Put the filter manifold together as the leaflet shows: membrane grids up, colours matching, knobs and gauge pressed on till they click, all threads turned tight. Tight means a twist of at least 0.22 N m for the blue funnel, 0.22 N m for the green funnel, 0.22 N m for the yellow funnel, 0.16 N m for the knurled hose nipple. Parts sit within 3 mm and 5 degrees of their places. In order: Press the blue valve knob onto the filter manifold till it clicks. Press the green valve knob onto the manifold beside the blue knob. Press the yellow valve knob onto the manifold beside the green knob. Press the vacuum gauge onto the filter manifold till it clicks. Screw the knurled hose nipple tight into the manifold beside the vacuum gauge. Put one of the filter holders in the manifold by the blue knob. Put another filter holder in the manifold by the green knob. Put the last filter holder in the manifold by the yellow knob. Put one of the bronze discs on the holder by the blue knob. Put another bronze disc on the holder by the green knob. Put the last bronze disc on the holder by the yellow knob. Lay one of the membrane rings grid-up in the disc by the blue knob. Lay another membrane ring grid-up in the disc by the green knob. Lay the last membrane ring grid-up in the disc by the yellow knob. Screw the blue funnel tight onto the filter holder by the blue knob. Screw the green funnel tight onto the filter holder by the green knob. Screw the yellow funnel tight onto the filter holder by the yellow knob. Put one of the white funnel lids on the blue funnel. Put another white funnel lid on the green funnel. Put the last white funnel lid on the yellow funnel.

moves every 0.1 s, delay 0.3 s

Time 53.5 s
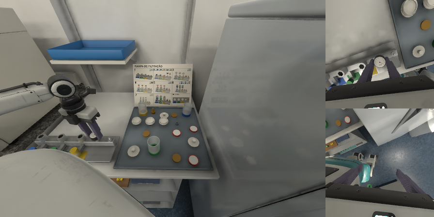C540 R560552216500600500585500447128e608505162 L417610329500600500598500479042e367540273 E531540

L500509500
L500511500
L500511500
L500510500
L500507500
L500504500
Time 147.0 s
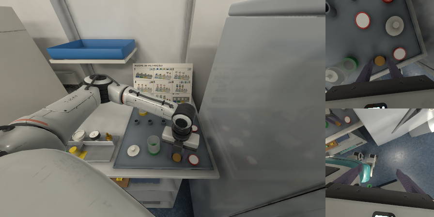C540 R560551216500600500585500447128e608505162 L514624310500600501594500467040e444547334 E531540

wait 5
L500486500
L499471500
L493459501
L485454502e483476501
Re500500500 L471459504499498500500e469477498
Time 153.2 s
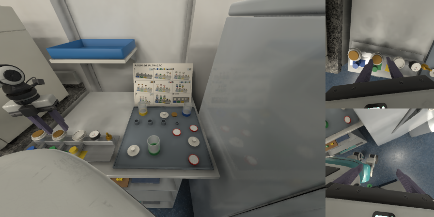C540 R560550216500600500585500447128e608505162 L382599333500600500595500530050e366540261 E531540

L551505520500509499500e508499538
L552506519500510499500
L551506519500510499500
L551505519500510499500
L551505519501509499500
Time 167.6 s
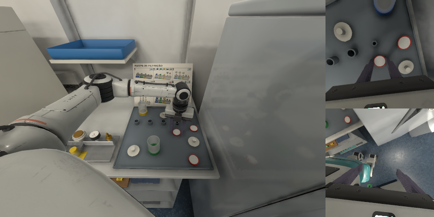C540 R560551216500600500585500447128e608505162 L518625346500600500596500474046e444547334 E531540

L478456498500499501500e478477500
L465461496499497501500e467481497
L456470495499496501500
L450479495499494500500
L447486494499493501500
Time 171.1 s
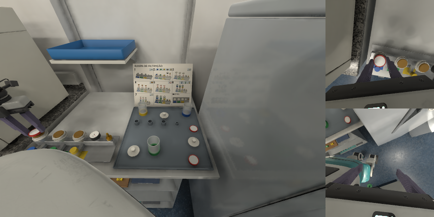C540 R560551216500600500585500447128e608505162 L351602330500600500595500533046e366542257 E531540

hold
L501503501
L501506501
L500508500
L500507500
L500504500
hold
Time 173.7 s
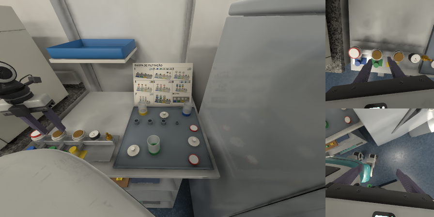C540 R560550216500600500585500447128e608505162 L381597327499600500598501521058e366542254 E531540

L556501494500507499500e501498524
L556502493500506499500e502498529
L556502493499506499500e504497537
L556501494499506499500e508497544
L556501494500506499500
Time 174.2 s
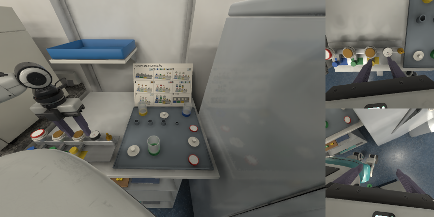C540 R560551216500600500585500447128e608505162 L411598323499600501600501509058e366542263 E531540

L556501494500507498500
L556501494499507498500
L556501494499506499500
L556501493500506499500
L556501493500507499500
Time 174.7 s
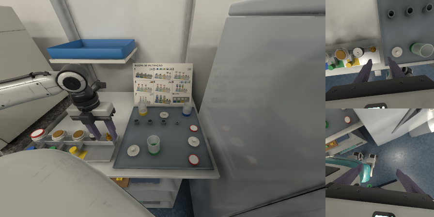C540 R560550216500600500585500447128e608504162 L442598319499600500600501497058e372539287 E531540

L555501494500507499500e550494548
L555501494500506499500e552492542
L555501494500506499500
L555501494500506499500
L556501494500506499500
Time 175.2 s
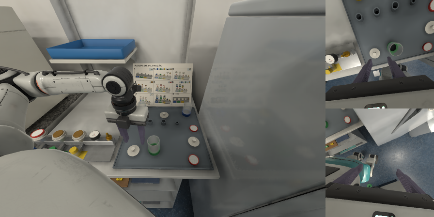C540 R560550216500600500585500447128e608504162 L475599315499600500599501484058e401535321 E531540

L556501493500507499500
L555501493500507499500
L555504494500507499500
L555508495500508499500
L552515495500507499500
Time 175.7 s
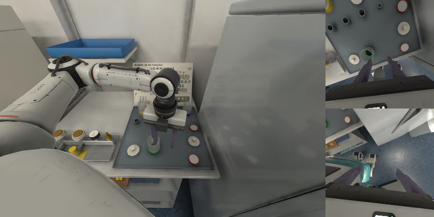C540 R560550216500600500585500447128e608504162 L502599311499600500596501473058e428533333 E531540

L547523495501505498500e543509496
L535529497501503498500e533510495
L520530499e518513496
L508525501
L502514502
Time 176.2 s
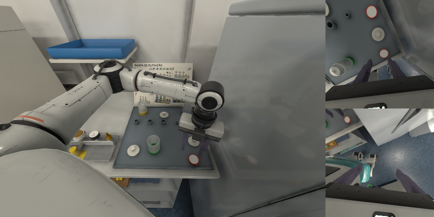C540 R560550216500600500585500447128e608505162 L529607307499600500593501463058e457537333 E531540

L500506501
hold
L500500501500500500500
hold
L500500500
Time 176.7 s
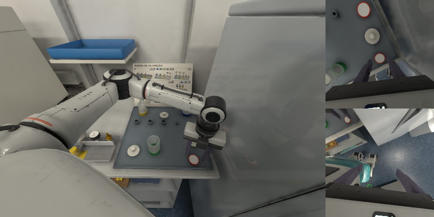C540 R560551216500600500585500447128e608505162 L533616307500600500593500462058e462542332 E531540

hold
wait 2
L500509499
L500517499
L500520500
L499517500
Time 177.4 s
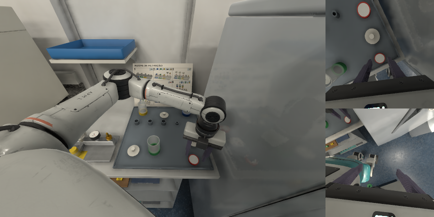C540 R560551216500600500585500447128e608505162 L533617307500600500593500462058e462542332 E531540

L500510500
L500503500
hold
L500500500500500500460
L500500500500500500460
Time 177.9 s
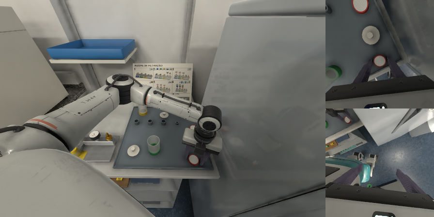C540 R560551216500600500585500447128e608505162 L533625307500600500593500462058e463547331 E531540

L500500500500500500460
L500500500500500500460
L500500500500500500490
L500500500500500500490
L500500500500500500490
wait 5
L499487500
L497472500
L490461501
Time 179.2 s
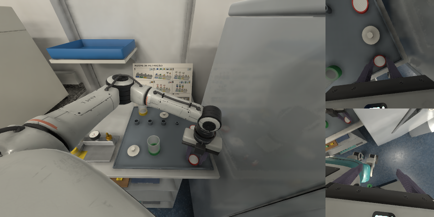C540 R560551216500600500585500447128e608505162 L533625307500600500593500462046e463547331 E531540

L480458503
L468462505500498501500e469478505
L459470505499495501500e460480504
L453478506499493501500e452487502
L449485507500491501500
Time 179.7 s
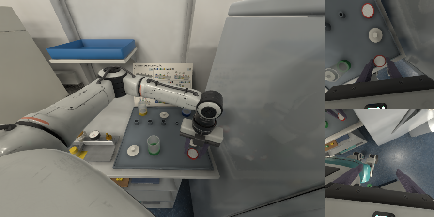C540 R560551216500600500585500447128e608505162 L527607308501600501593499462046e453537334 E531540

L448491507500491501500
L447495507499492501500
L447498507499493501500
L446500507500493501500
L446501507500493501500
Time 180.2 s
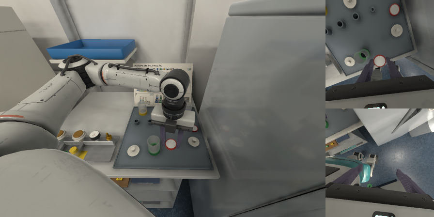C540 R560551216500600500585500447128e608505162 L503598311501600501597499475046e431534333 E531540

L447501507500493501500
L447501507499493501500
L447501507499493501500
L447500507500493501500
L447500507501493501500
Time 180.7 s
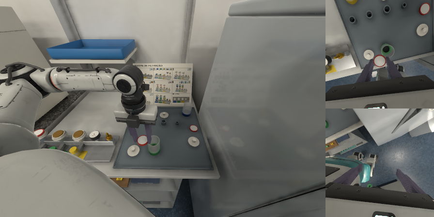C540 R560551216500600500585500447128e608505162 L474598316501600500599499488046e399536320 E531540

L447500507500493501500
Re500500499 L447500507500493501500e474507449
L447500508500493501500
L447500508500493501500
L446501507500493501500
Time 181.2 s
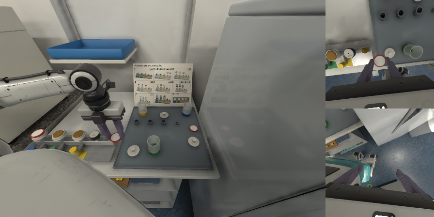C540 R560551216500600500585500447128e608505162 L446598320501600500600499501046e375538293 E531540

L447500507500493501500e493505463
L447500507500493501500e496506469
L448500508500493501500e497503473
L447500508501493501500e499501478
L447500508501493501500e500501484
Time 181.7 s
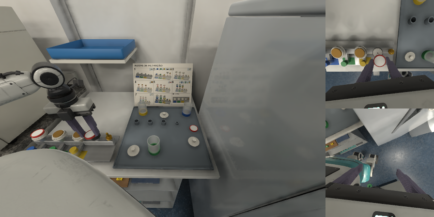C540 R560551216500600500585500447128e608505162 L416598324501600500599499514046e367541268 E531540

L448501507500492501500e500501489
L451502507500492501500
L460505506500494501500
L472508505
L485508503
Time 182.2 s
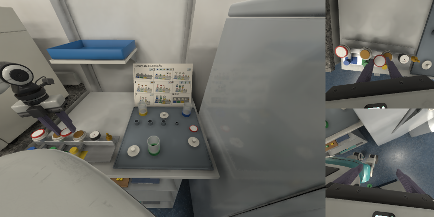C540 R560551216500600500585500447128e608505162 L388599328501600500596499527046e366543257 E531540

L496505501
L500502500
hold
hold
hold
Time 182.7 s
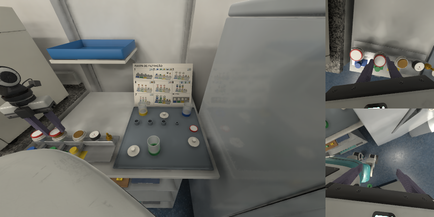C540 R560551216500600500585500447128e608505162 L375602330500600500595500532046e366542256 E531540

hold
L501503501
L501506501
L501507500
L500507500
hold
L500501500
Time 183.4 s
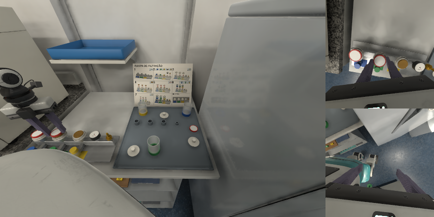C540 R560551216500600500585500447128e608505162 L375604330500600500595500532046e366542256 E531540

hold
hold
L500501500500499500512
hold
L500501500500500500500
hold
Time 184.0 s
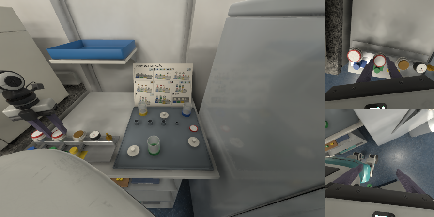C540 R560551216500600500585500447128e608505162 L375605330500600500595500533046e366542256 E531540

hold
hold
L502494500
L507484501e500503503
L517480503500503500500e500503508
L529486504500508500500e500498512
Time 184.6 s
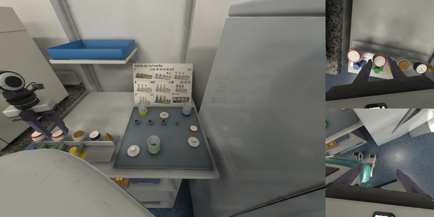C540 R560551216500600500585500447128e608505162 L375605330500600500594500533058e366542256 E531540

L539494505500512500500e500496514
L546498507500515500500e501498521
L551500508500516500500e502499526
L553502508500516499500e504498531
L552503507500515499500e506496533
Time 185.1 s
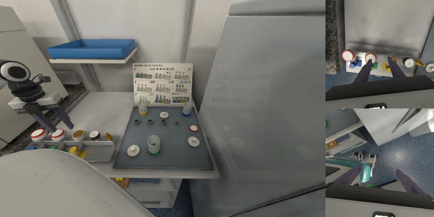C540 R560550216500600500585500447128e608504162 L387598332500600500597500523058e366541260 E531540

L552503507500515499500e509497537
L552502508500515499500e511497539
L552503508500515499500
L552503507500515500500
L552503507500515500500
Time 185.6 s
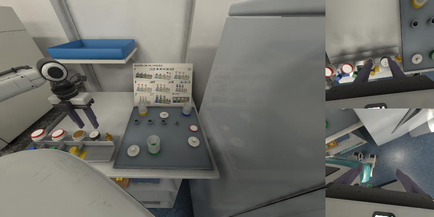C540 R560551216500600500585500447128e608504162 L415599336500600500600500493058e368540277 E531540

L553502508500515499500
L552502508500515499500
L552502508500515499500
L552503508500515499500
L552503508500515499500
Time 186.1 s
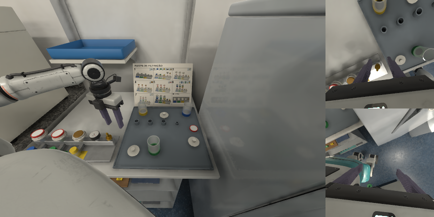C540 R560551216500600500585500447128e608505162 L446600340499600500593501463058e383538306 E531540

L552503507501515499500e542495531
L552502507501514499500
L552502508501514499500
L552503508500515500500
L552502508500515500500
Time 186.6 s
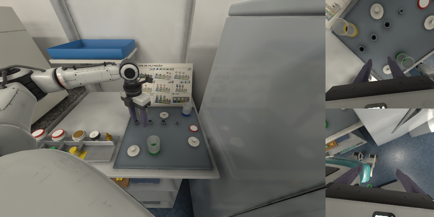C540 R560551216500600500585500447128e608504162 L475602344500600500579500438058e406536324 E531540

L552502508500515499500
L552503508501515499500
L552503508501515499500
L552502508501515499500e552497503
L551504508501516499500
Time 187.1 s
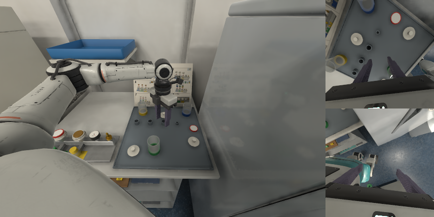C540 R560551216500600500585500447128e608504162 L501603347499600499560500420058e428537333 E531540

L549506508501517499500
L545510507501515499500
L540514507501512499500
L530519506501508500500
L519522505
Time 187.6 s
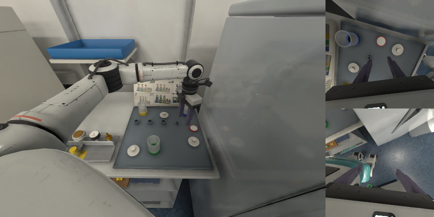C540 R560550216500600500585500447128e608504162 L529605351500600499534499406058e456537333 E531540

L510520503
L503513502
hold
hold
L500501500
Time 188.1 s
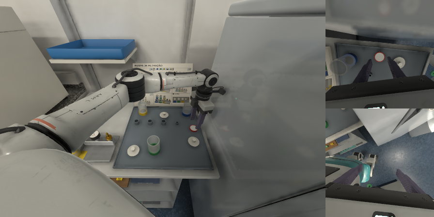C540 R560551216500600500585500447128e608504162 L543615353499600499522500402058e473542328 E531540

hold
hold
hold
L500508500
L500517500
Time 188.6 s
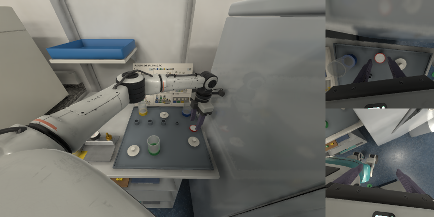C540 R560551216500600500585500447128e608504162 L544616353500600500522500402058e473543328 E531540

L500520500
L500517500
L500509500
L500503500
hold
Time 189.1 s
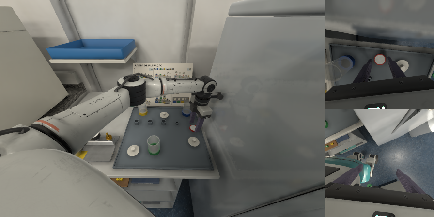C540 R560550216500600500585500447128e608504162 L543622353500600500522500403058e473546328 E531540

L500500500500500499460
L500500500500500499460
L500500500500500500460
hold
L500500500500500500460
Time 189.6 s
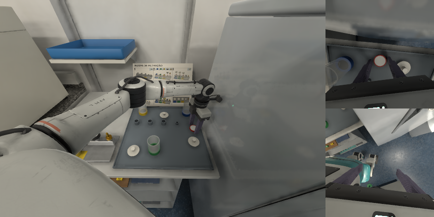C540 R560550216500600500585500447128e608504162 L543625353500600500522500403058e473548328 E531540

L500500500500500500490
L500500500500500500490
L500500500500500500490
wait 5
L499487499e497491502
L496473499e495483505
L487463498e483479508
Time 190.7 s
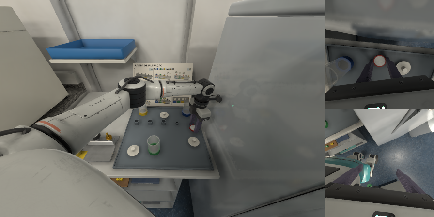C540 R560551216500600500585500447128e608504162 L543625353500600500522500403046e473548328 E531540

L476462496
L467467495499494500500
L461477493499488501500
L456484492499485501500
L451488492499484500500
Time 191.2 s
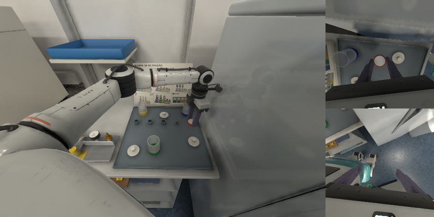C540 R560550216500600500585500447128e608504162 L536609352501600501523501403046e465539331 E531540

L448492491499484500500e447495500
L447496491499484501500e448495496
L447499491499485501500
L448499491499486501500
L447498491499486501500
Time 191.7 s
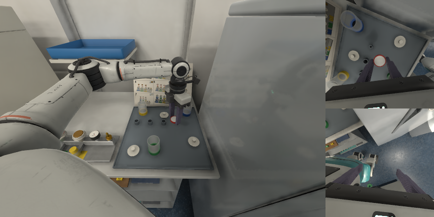C540 R560550216500600500585500447128e608505162 L511601348501600501549500413046e439536334 E531540

L447498491499486501500
L447499491499486500500
L447499491499486500500
L448499491499486501500
L448499491499486501500
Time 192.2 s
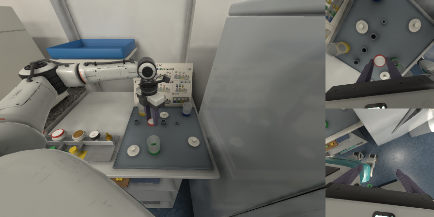C540 R560550216500600500585500447128e608505162 L482600343501600501571500429046e411536327 E531540

L448498491500486501500
L448498491500486501500
L448499491499487501500
L448499491499487500500
L447498491500486500500
